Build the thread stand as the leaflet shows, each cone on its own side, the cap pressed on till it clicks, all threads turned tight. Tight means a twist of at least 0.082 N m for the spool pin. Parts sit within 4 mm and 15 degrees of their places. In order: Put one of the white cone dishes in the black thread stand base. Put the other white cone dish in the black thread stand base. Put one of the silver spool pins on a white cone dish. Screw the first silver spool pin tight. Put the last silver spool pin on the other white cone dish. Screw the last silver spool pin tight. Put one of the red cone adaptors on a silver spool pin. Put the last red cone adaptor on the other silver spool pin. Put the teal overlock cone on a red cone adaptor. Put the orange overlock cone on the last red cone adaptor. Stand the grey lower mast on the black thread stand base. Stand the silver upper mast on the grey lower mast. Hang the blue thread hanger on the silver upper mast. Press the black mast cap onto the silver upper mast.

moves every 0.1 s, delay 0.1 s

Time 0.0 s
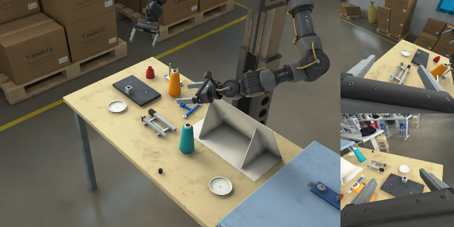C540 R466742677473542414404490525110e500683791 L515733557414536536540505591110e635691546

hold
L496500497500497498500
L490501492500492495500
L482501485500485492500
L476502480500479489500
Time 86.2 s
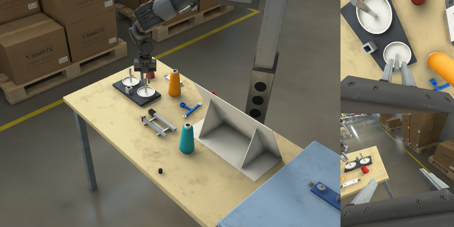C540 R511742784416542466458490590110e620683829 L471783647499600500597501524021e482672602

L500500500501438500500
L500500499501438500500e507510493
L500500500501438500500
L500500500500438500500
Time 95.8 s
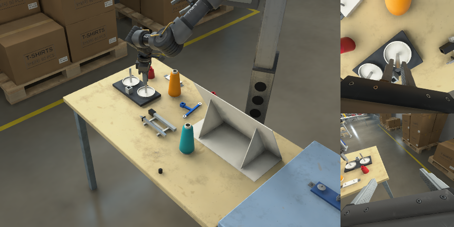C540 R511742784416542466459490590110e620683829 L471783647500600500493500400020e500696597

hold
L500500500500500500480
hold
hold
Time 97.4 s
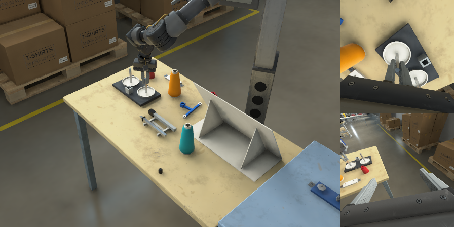C540 R510742784416542466459490590110e620683829 L471783647500600500406499533011e492686596

L500500501499562501500
L500500501499563501500
L500500501500563501500
L500500501500563500500e489485504
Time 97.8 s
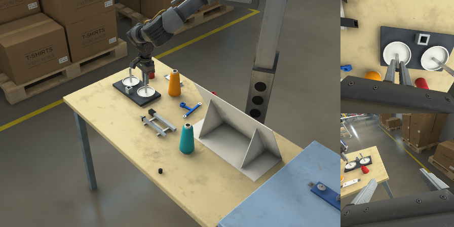C540 R511742784416542466459490590110e620683829 L471783647499600500460500592011e489682597

L500500501500563500500
L500500501500562500500
L500500501500562500500
L500500501500562501500
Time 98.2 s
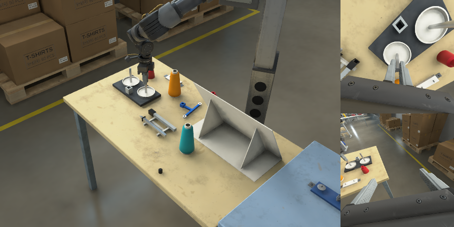C540 R511742784416542466459490590110e620683829 L471783647500600500532500595011e486678599

L500500501500562501500
L500500501499562501500
L500500501499562500500
L500500501499562500500e490485511
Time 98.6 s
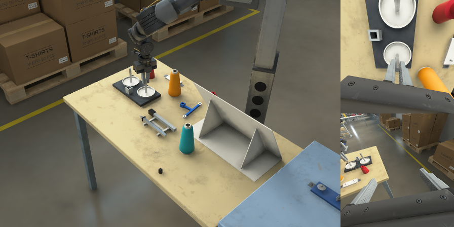C540 R511742784416542466459490590110e620683829 L471783647499600501596500529011e482672602

L500500501499562500500
L500500501499562501500
L500500501499561501500
L500499501500549501500
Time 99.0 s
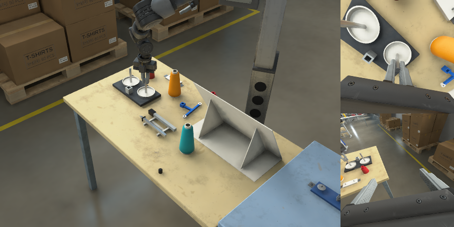C540 R511742784416542466459490590110e620683829 L471783647500600500586501449011e478667606

L500499501500527500500
hold
hold
hold
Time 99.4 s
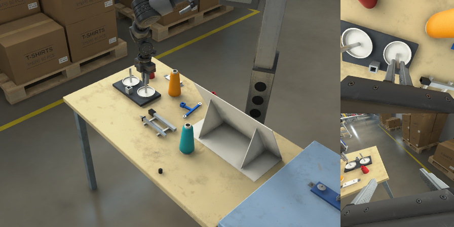C540 R510742784416542466459490590110e620683829 L471783647500600500571500430011e477666608

L500499501500500501510
L500499501500500501509
hold
hold
L500500499500487500500
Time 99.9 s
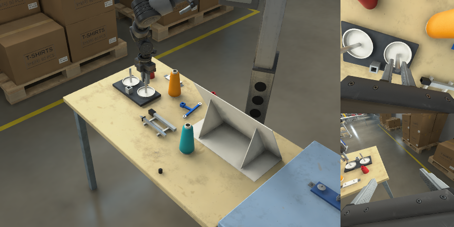C540 R511742784416542466459490590110e620683829 L471783648499600500571501430020e477665608

L500501499500465500500
L500501499501446500500
L501500499501439500500
L500500499500438500500
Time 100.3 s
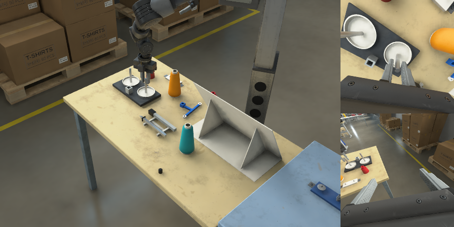C540 R510742784416542466459490590110e620683829 L471783647499600500596501472020e480669604

L500500500500438500500e507511493
L500500500500438500500
L500500500501438500500
L500500500501437500500
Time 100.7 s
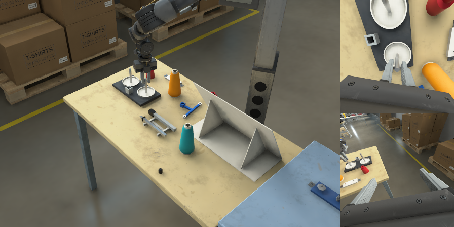C540 R511742784416542466459490590110e620683829 L471783647499600500585501552020e483674601

L500500500501439500500
L500500500500438500500
L500500500500437500500
L500500500500437500500
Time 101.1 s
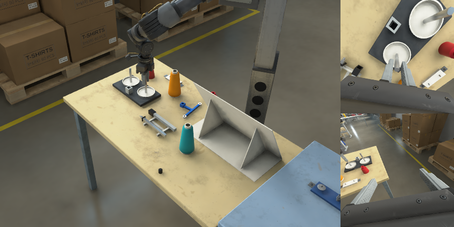C540 R511742784416542466458490590110e620683829 L471783647499600500519500598020e487679598

L500500500501437500500e508510496
L500501500501438500500
L500500500500438500500
L500500500500437500500
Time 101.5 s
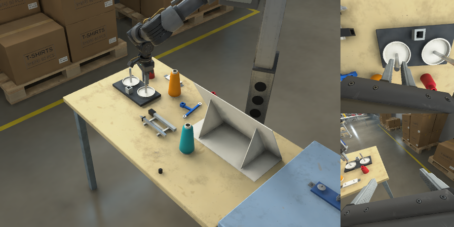C540 R510742784416542466459490590110e620683829 L471783647499600501440499580020e490683597

L501500500500437500500
L501500500501438500500
L500500500501439500500
L500500500501438500500
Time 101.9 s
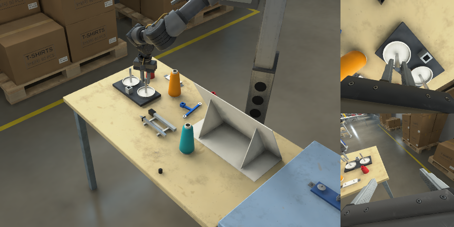C540 R510742784416542466458490590110e620683829 L471783647499600500400499509020e494689596

L500500500500438499500
L500500500500437499500e508510502
L500500500500438500500
L500507500500450500500
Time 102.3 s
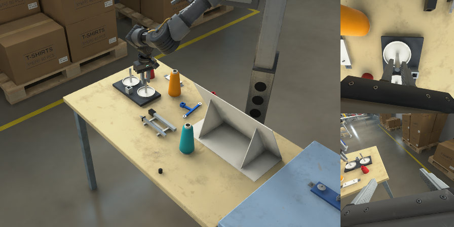C540 R511742784416542466458490590110e620683829 L471783647500600500426500432020e498693596

L501518500500472500500
L500528500
L500533500
L500529500
